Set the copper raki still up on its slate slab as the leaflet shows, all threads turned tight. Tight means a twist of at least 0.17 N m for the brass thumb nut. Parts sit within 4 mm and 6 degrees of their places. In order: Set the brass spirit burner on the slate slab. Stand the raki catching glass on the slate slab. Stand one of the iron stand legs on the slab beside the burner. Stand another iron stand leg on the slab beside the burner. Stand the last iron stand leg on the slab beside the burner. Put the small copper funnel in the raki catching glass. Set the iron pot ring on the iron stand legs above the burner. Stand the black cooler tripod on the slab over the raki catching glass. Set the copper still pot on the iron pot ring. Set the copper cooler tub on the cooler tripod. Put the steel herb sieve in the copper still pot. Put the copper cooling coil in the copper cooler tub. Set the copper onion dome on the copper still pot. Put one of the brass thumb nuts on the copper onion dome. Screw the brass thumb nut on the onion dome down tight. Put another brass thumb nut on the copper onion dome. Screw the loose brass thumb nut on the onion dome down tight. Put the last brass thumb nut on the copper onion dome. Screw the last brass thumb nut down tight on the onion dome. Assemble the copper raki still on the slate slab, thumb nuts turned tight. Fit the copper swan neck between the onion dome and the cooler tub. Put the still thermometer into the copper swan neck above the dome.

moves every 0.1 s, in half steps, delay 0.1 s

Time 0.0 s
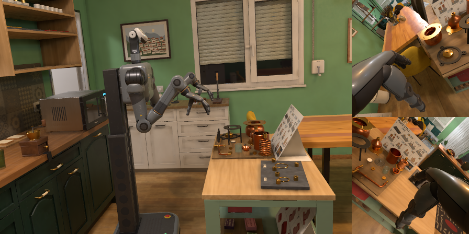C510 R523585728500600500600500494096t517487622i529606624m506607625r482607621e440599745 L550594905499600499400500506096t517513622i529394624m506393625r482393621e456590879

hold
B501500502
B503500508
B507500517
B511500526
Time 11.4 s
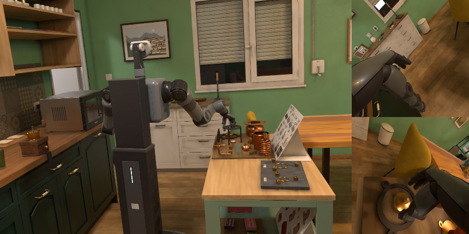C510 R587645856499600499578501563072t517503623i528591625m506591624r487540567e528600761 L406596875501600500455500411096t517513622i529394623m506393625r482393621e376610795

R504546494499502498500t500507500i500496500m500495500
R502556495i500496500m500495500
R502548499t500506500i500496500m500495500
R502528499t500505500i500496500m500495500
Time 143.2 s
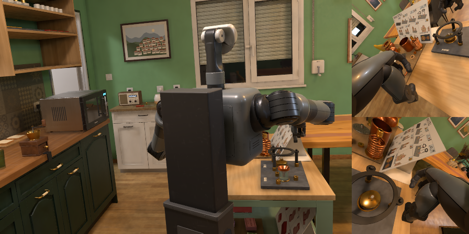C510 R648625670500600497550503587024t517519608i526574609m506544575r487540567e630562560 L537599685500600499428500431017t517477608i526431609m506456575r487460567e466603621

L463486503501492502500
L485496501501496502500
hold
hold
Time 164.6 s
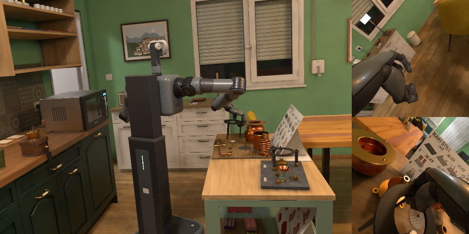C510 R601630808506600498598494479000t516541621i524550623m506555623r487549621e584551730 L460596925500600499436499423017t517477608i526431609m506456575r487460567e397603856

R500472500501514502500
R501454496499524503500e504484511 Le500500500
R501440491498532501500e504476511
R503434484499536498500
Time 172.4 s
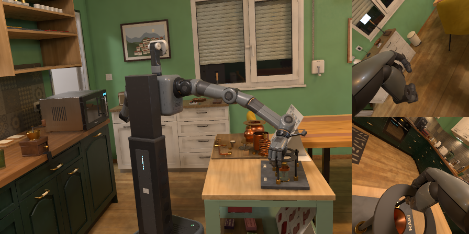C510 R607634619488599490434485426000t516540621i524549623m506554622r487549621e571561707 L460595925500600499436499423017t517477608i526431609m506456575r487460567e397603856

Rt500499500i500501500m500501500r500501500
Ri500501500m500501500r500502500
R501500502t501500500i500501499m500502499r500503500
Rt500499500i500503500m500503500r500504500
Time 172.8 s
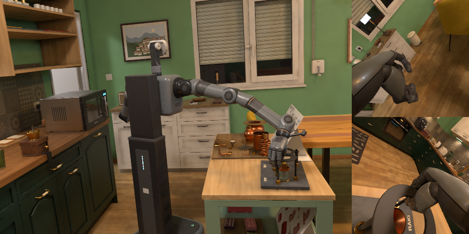C510 R607634619488599490434485427000t516537621i524551624m506555623r487549621e571561707 L460595925500600499436499423017t517477608i526431609m506456575r487460567e397603856

Rt501489501i502517500m500511500r499514500
Rt501479502i502521500m500519501r498519500
Rt500477502i503531499m500524501r498521500
Rt500485501i502517501m500515501r499513500
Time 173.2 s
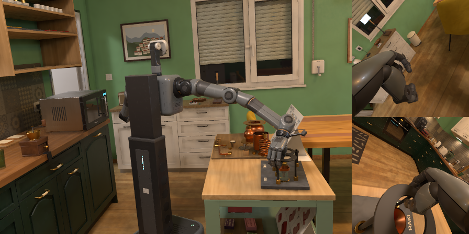C510 R607634619488599490434485426021t517528622i525564624m506566623r486562621e571560707 L460595925500600499436499423017t517477608i526431609m506456575r487460567e397603856

Rt500494500i501508501m500506501r499511500
Ri500499501
hold
Rm500499500
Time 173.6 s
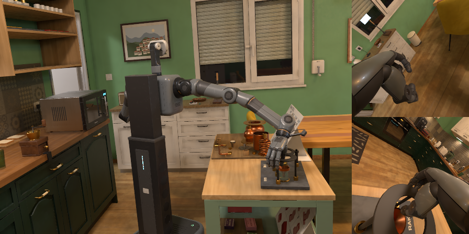C510 R607634619488599490434485426051t517514623i527581624m506581625r485578621e571560707 L460595925500600499436499423017t517477608i526431609m506456575r487460567e397603856

hold
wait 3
R500482500
R500454500
R500422500
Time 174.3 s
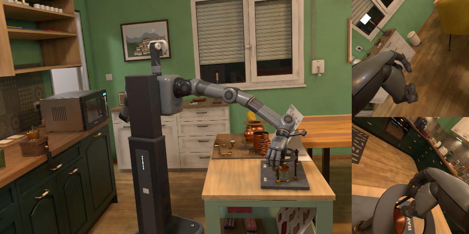C510 R607633619488599490434485427050t517514623i527580624m506580625r484580621e571559707 L460595925500600499436499423017t517477608i526431609m506456575r487460567e397603856

R498400501
R504396505
R516404513
R521428516
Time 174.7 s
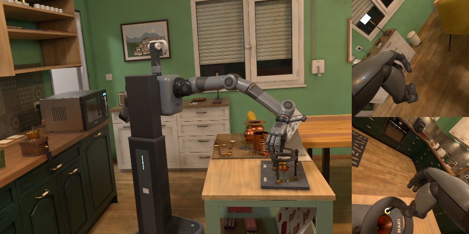C510 R607616619489599490434485427050t517514623i527580624m506580625r484580621e572540708 L460595925500600499436499423017t517477608i526431609m506456575r487460567e397603856

R519456512
R522466513
R528458519
R536442527
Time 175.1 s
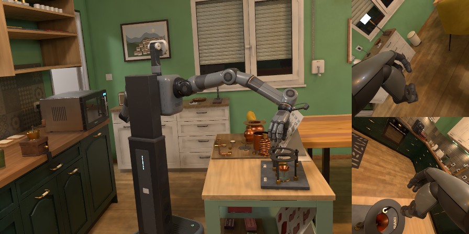C510 R612602623488599490434485427050t517514623i527580624m506580625r484580621e572534709 L460596925500600499436499423017t517477608i526431609m506456575r487460567e397603856

R545426535
R543428531
R532450524
R517474513
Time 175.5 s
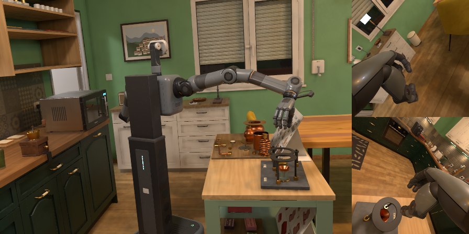C510 R620587629488599490434485427050t517514623i527580624m506580625r484580621e572532710 L460596925500600499436499423017t517477608i526431609m506456575r487460567e397603856

R508490504
hold
hold
hold
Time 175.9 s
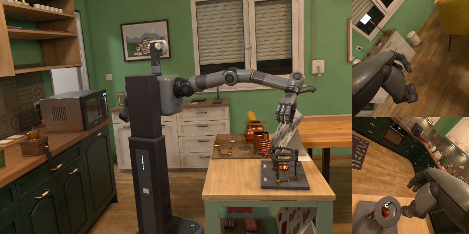C510 R623584631488599490434485427050t517514623i527580624m506580625r484580621e573534711 L460595925500600499436499423017t517477608i526431609m506456575r487460567e397603856

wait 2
R500504500
hold
R500502500
hold
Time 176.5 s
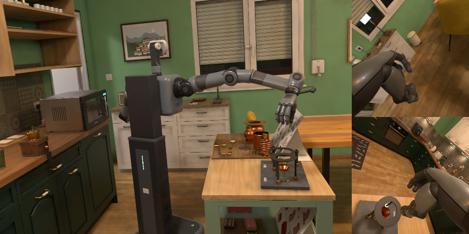C510 R623585631488599490434485427050t517514623i527580624m506580625r484580621e573534711 L460595925500600499436499423017t517477608i526431609m506456575r487460567e397603856

hold
hold
R500500500
R503502503501498502500
R507504506501496504500
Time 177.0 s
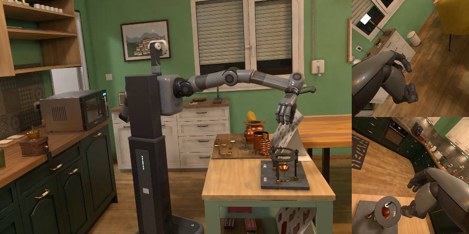C510 R623585631488599490434485427050t517514623i527580624m506580625r484580621e573534711 L460595925500600499436499423017t517477608i526431609m506456575r487460567e397603856

R508508510500494506500
R509510512500492506500
R512512515503490508500
R513514519503488509500
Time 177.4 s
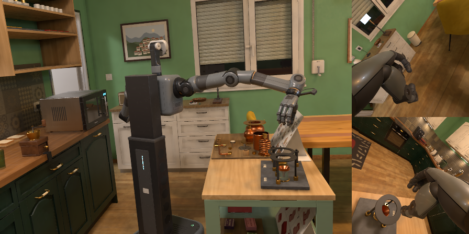C510 R625586633484598490438482423050t517514623i527580624m506580625r484580621e574535711 L460595925500600499436499423017t517477608i526431609m506456575r487460566e397603856

R516518522502486512500
R519516523502484512500
R520518525504484511500e501512497
R520516527503482514500e501514496
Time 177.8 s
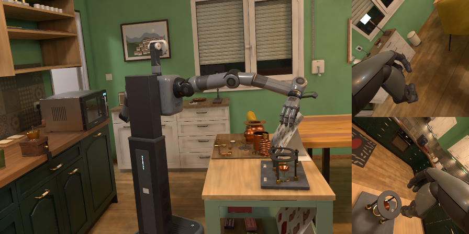C510 R628590637478597490447480418050t517514623i527580624m506580625r484580621e575537712 L460595925500600499436499423017t517477608i526431609m506456575r487460567e397603856

R520514527503482514500e500514500
R524516530503480514500e503514501
R524516530503480514500e500518500
R524512530502480512500e504514499
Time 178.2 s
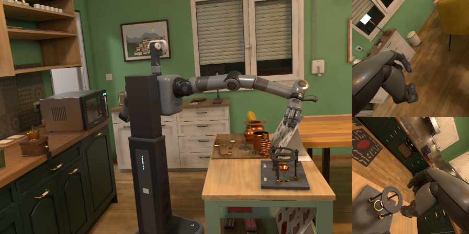C510 R632593644467594489463476410050t517514623i527580624m506580625r484580621e575541712 L460595925500600499436499423017t517477608i526431609m506456575r487460567e397603856

R523510528502480512500e499516498
R526506529502478512500e497516497
R526508529505474513500e498516494
R527508533507472514500e498520494
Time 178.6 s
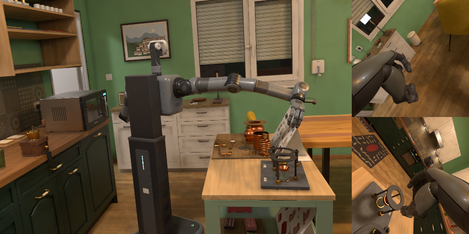C510 R638595650461591484481475405050t517514623i527580624m506580625r484580621e575544712 L460595925500600499436499423017t517477608i526431609m506456575r487460567e397603856

R528510537510468516500e497520492
R530508540513464517500e495518493 Le502500499
R530506542515460518500e495518493 Le502502499
R532500541515456518500e494520489
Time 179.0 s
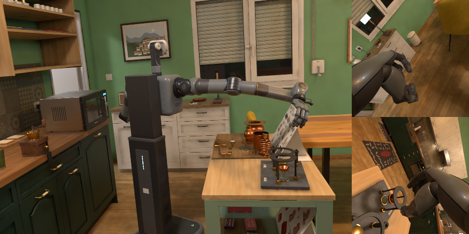C510 R643597658453586481508482402050t517514623i527580624m506580625r484580621e575548710 L460596925500600499436499423017t517477608i526431609m506456575r487460566e397603856

R532492540515454518500e490520489
R529480532512456515500e493520488
R525470523510458511500e488520485
R517464513508462510500e486520484
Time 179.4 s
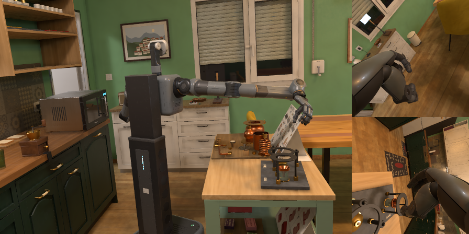C510 R650595665450582473541495409050t517514623i527580624m506580625r484580621e573552708 L460596925500600499436499423017t517477608i526431609m506456575r487460567e397603855

R510462503509464507500e484522480
R504470494512468504500e484524480
R498482488516472503500e480524480
R489496483521476499500e477530477
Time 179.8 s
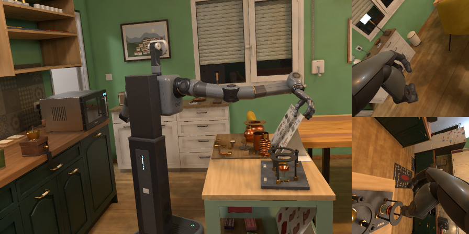C510 R652588665454583467563505423050t517514623i527580624m506580625r484580621e569557704 L460595925500600499436499423017t517477608i526431609m506456575r487460567e397603856

R484508478526478495500e469536473
R477516472529480492500e464540473
R473518467530484489500
R468514460529488487500
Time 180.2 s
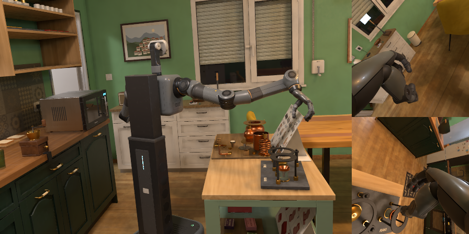C510 R649590661462590477575516436050t517514623i527580624m506580625r484580621e563564699 L460596925500600499436499423017t517477608i526431609m506456575r487460567e397603856

R465508457526490484500
R461504452521492482500
R459498447517494481500
R457492446515496482500
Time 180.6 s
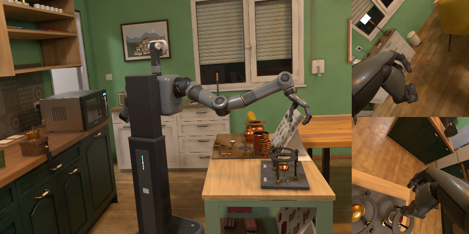C510 R642592652475597492582516445050t517514623i527580624m506580625r484580621e554571693 L460595925500600499436499423017t517477608i526431609m506456575r487460566e397603856

R455488446510498481500
R453486447506500483500
R456484450505500485500
R460484455503500486500
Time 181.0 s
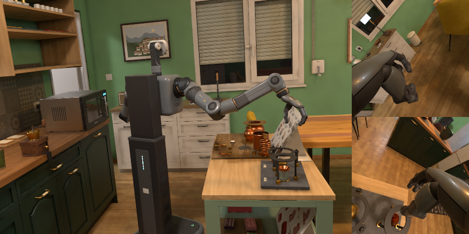C510 R632590640489599499584509447050t517514623i527580624m506580625r484580621e545576690 L460595925500600499436499423017t517477608i526431609m506456575r487460567e397603856

R465486462502502489500
R467488467501502491500
R474490475499500492500
R481494483
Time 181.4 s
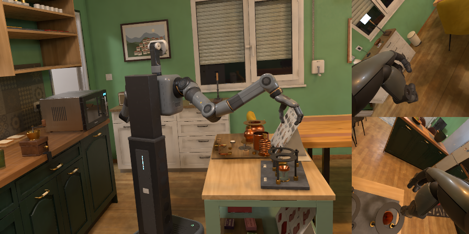C510 R626587633497600501585503447050t517514623i527580624m506580625r484580621e539578688 L460595925500600499436499423017t517477608i526431609m506456575r487460567e397603856

R490496491499502498500
hold
R500500500500500500500
hold
hold
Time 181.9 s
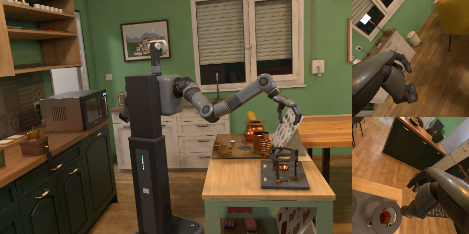C510 R623586631499600500584501447050t517514623i527580624m506580625r484580621e537579687 L460595925500600499436499423017t517477608i526431609m506456575r487460567e397603856

R503506526500498500500t500497500i500502500m500503500r500503500
R507512559t500492500i501508500m500508500r499508500
R510516586499496498500
R512516602499494498500
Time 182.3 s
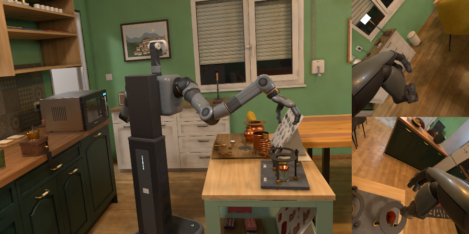C510 R624588639500600500585500447059t517509623i527585625m506585625r484585621e536582689 L460595925500600499436499423017t517477608i526431609m506456575r487460567e397603856

R510520609
R510520609500496500500r500501500
R512520608500494500500
R513520610502494499500
